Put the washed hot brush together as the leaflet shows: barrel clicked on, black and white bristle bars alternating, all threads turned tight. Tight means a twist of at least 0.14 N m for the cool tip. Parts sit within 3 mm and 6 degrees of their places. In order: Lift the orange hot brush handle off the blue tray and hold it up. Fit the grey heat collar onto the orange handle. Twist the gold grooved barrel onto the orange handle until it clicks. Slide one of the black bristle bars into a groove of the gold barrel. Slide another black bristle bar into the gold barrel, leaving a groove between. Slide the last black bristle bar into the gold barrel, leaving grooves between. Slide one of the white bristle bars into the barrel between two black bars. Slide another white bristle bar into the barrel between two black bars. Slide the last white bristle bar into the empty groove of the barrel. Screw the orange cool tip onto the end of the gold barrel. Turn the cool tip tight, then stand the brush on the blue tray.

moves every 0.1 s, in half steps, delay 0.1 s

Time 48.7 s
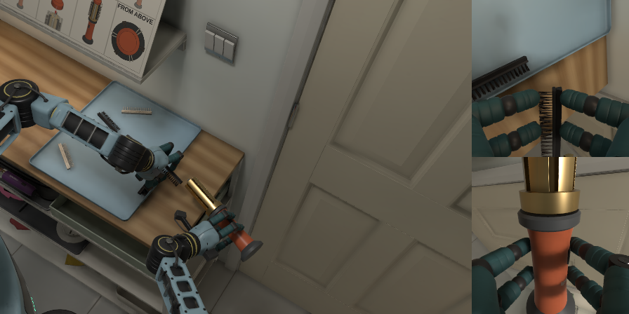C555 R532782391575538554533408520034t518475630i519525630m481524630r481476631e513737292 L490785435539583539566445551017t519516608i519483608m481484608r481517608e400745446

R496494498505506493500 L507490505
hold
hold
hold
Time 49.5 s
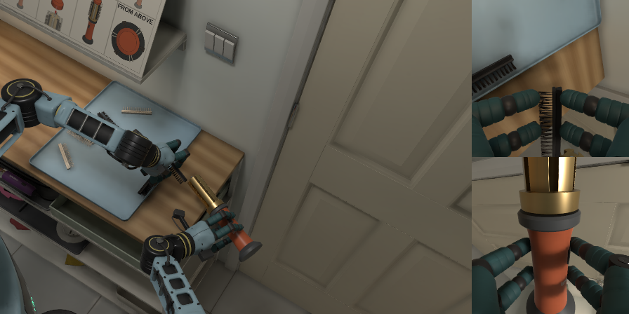C555 R531781391578534553530406516034t518475630i519525630m481524630r481476631e513738293 L492783435538584539569446548017t519516608i519483608m481484608r481517608e402745445

L510498482499500502500
L508498486
L504500491
hold
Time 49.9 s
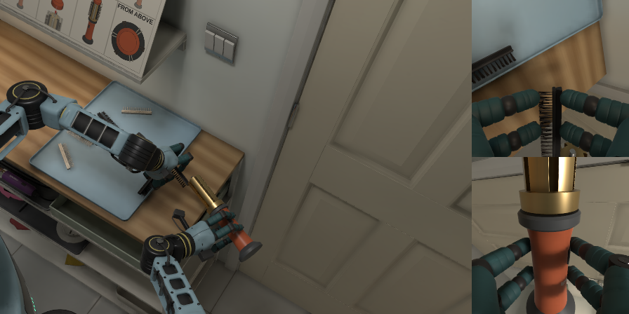C555 R531781391578534553530406516034t518475630i519525630m481524630r481476631e513738293 L494784432537584538569447549017t519516608i519483608m481484608r481517608e405745445

hold
hold
L501498494
L505498489
L510500482
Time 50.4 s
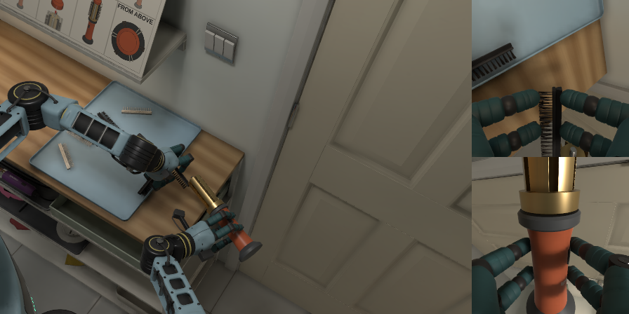C555 R531781391578534553530406516034t518475630i519525630m481524630r481476631e513738293 L495784432538584538569447549017t519516608i519483608m481484608r481517608e406745444

L514500478
L514500478
L512500481t500498499i500503499m500503499r500497499
Lt500499500i500501500m500501500r500499500
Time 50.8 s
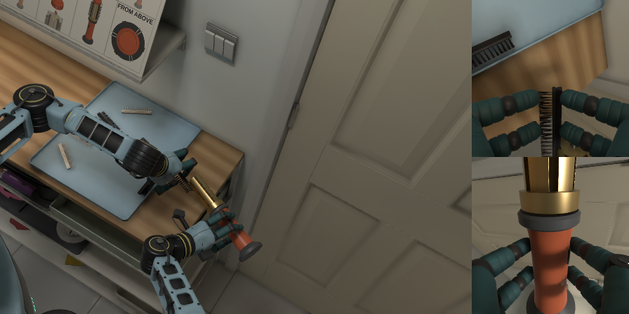C555 R532781390578534553530406516034t518475630i519525630m481524630r481476631e513738293 L497784428537584538569447549017t519516608i519483608m481484608r481517608e409745443

Lt500501500i500499500m500499500r500501500
Ri501454472m501455472r501545472 Lt500503500i500497500m500497500r500503500
Lt500505500i500496500m500495500r500505500
hold
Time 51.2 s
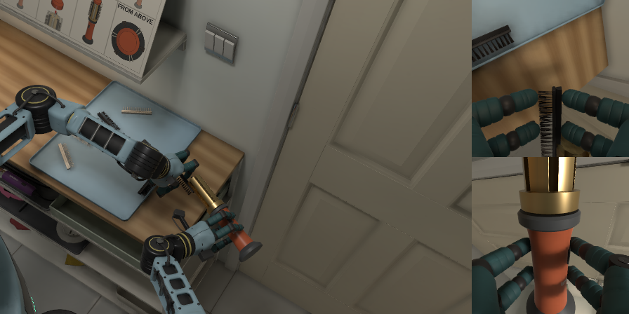C555 R531781391578534553530406516034t518475630i519525630m481524630r481476631e513738293 L498784428537584538569447549023t519519609i519480609m481481609r481520608e410745442

Ri501454472m501455472r501545471 Lt500503500r500502500
Ri501454472m501455472r501545471 Lr500501500
Ri501454472m501455472r501545472 L496498500i500499500
Ri501454472m501455472r501545472 L486496512
Ri501454472m501455472r501545472 L476496525
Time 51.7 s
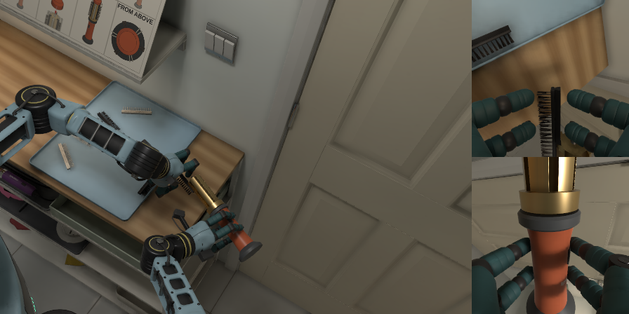C555 R532781390578534553530406516034t518475630i519525630m481524630r481476631e513738293 L497784428538584538569447549028t519522609i519478609m481478609r481522609e409745443

Ri501454472m501455472r501545471 L466494540e460492518
Ri501454472m501455472r501545471 L460494548e450490520
Ri501454472m501455472r501545472 L457492549e448488519
Ri501454472m501455472r501545472 L465492546
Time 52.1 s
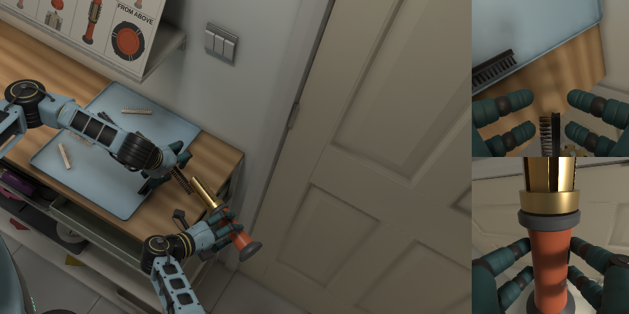C555 R531781391578534553530406516034t518475630i519525630m481524630r481476631e513737293 L491783436538584538569447549028t519522609i519478609m481478609r481522609e401744446

Ri501454472m501455472r501545472 L493486543500498500500
Ri501454472m501455472r501545471 L520480535498496499500
Ri501454472m501455472r501545471 L533484514
Ri501454472m501455472r501545472 L533490490
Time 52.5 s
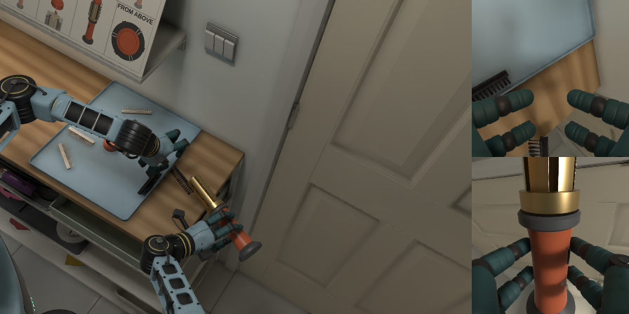C555 R531781391578534553530406516034t518475630i519525630m481524630r481476631e513737293 L492781442537585538569447550028t519522609i519478609m481478609r481522609e400743446

Ri501454472m501455472r501545472 L530498471
Ri501454472m501455472r501545472 L531500459
Ri501454472m501455472r501545471 L532502455
Ri501454472m501455472r501545471 L533502453
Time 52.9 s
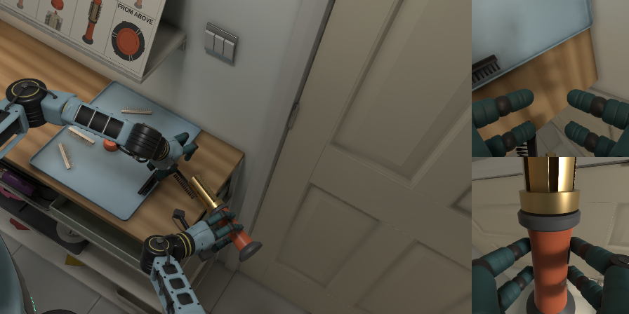C555 R531781391578534553530406516034t518475630i519525630m481524630r481476631e513737293 L498781437537585538568447550028t519522609i519478609m481478609r481522609e407743444

Ri501454472m501455472r501545472 L530502456
Ri501454472m501455472r501545472 L525502461
Ri501454472m501455472r501545472 L520502469
Ri501454472m501455472r501545471 L514500478
